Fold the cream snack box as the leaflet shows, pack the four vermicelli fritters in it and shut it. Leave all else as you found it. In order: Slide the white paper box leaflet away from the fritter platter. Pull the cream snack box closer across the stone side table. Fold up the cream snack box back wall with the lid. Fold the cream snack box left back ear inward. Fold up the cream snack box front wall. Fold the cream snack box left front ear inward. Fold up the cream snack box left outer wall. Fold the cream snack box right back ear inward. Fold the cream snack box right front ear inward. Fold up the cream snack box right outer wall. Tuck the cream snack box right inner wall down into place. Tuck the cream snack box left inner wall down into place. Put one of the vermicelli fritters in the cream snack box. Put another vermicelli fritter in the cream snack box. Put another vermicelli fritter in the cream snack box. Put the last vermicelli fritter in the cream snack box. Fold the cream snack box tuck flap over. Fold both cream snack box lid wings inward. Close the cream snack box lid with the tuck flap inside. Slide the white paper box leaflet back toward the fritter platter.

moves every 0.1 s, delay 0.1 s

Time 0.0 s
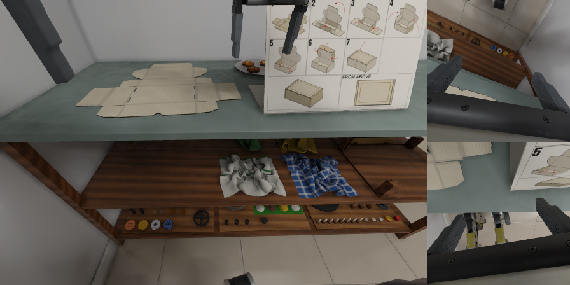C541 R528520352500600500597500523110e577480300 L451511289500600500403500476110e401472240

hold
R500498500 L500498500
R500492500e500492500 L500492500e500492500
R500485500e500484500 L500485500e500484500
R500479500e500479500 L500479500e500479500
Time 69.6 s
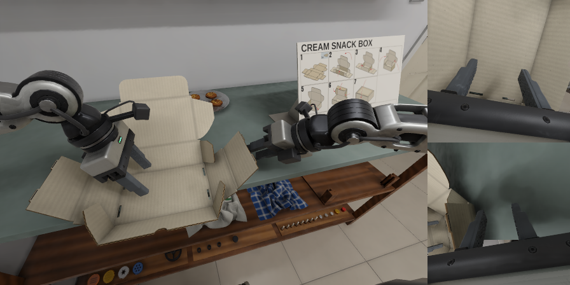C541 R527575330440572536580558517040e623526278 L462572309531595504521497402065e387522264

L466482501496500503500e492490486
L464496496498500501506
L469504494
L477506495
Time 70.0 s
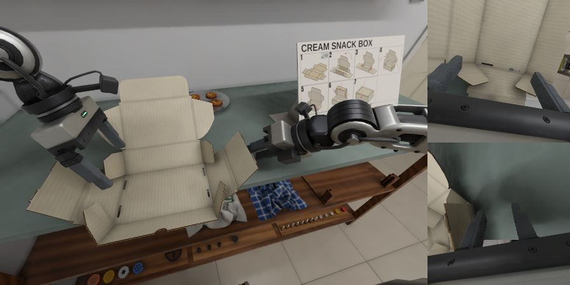C541 R527575330440572536580558517040e623526278 L448563310527596498522492403108e384518258

L488509497498500500500
L497511498496500500500
L501508495497501500500
L503504490
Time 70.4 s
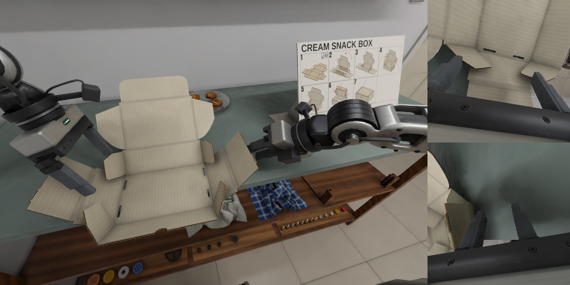C541 R527575330440572536580558517040e624526278 L442567308527596495523489403108e381520255

L506504484500502500500
L508504482499504500500
L510505482498510499500
L512507484499514499500
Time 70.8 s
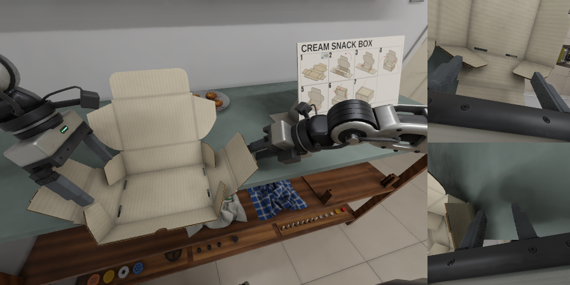C541 R527575330440572536580558517040e624526278 L443567303527596496520490402108e380520252

L509509489501512500500
L505510494503507501500
L502508497503503500500
L502508499503501500494
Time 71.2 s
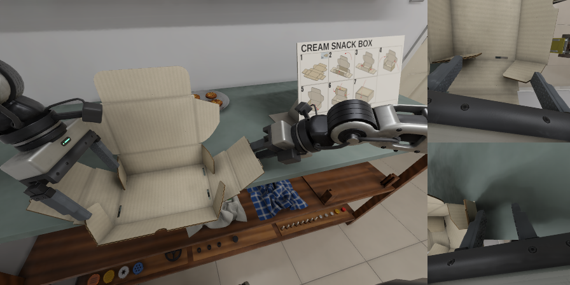C541 R527575330440572536580558517040e623526278 L446568298526597495505494400109e380521252

L503507502502499500500
L504508504500497500487
L505508507500494499500
L506508509500492499480
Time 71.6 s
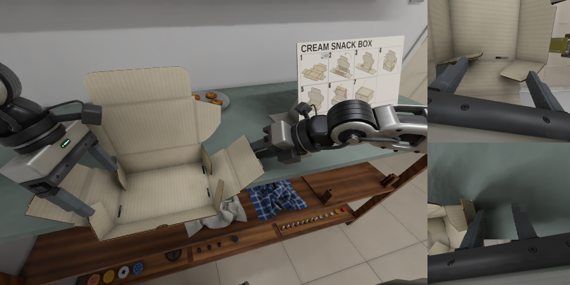C541 R527575330440572537580558517040e623526278 L447568299525597497505496400090e380521252

L508509512500490500500e504497508
L509508512500489500500e505496509
L506508507500492500500e503501506
L503508502
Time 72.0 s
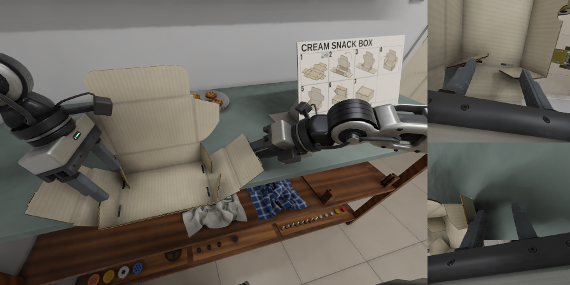C541 R527575330440572536580558517040e623526278 L449568303526597500518495402069e381519255

hold
L501507499501500500500
R499501501500500500510
R491506504499498502500
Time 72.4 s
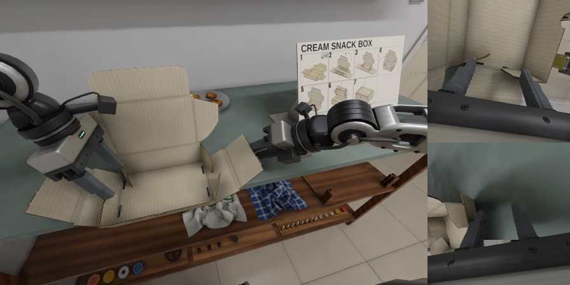C541 R527575330440572536580558517040e623526278 L450569304526596500521495402069e382520255

R484509507498496505504
R483501505498497505500
R485489500498499505503 L500507499
R485484497498499504500 L500507500502499501497
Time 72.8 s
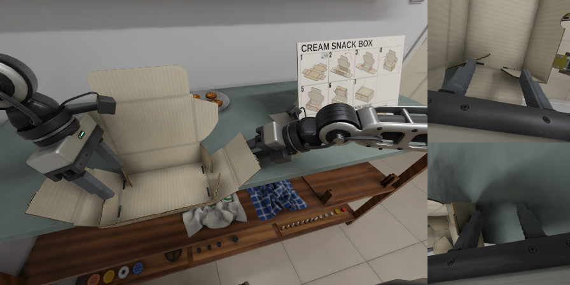C541 R521577332435569532576562519054e621525283 L450569304526596501521495402069e382520255

R484485495498499505504 L499507501503498501495
R481489495498499506500 L499507502503498501500
R479493495497499507503e492495512 L500507502503498501492
R479494495497499506500
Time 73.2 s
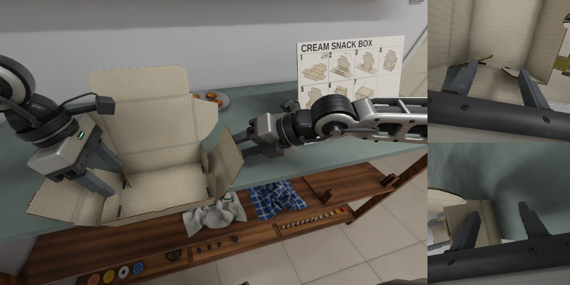C541 R514571330430565530571568518060e619524287 L449569305526597504523498403064e381520255

R479494495498499506500 L501506499501500500490
R479495495498499505500 L501508499
R478496494498499504500 L501507500501500500492
R477497494499500503500 L501508499
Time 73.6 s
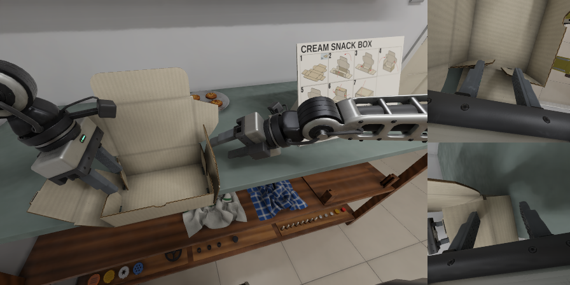C541 R505569328424560526564575516063e615523293 L449570305525597506524500403044e381521254

R476499494500500501503 L501507499500500500494
R476501495500500500503e481500520 L501508499
R478503495501500499496e480499519
R484505496503501492500 L500508499
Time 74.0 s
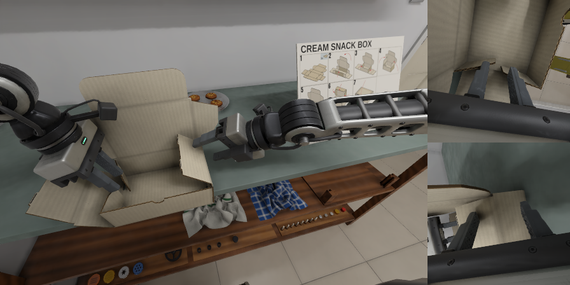C541 R495568325423558526562577515066e608523301 L450571305525596507524501403030e381521254

R491507497506502484493
R494510498511502474500
R495512499514503466495
R497515499515503466500e432469526
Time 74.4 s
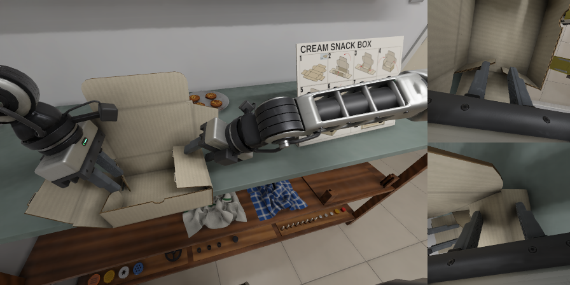C541 R491571324439571534579559520053e595519310 L449572305525596507524501403029e381521254

R498516500513502469496
R500518501510501477500
R500519501507500484497
R502520502504500489500
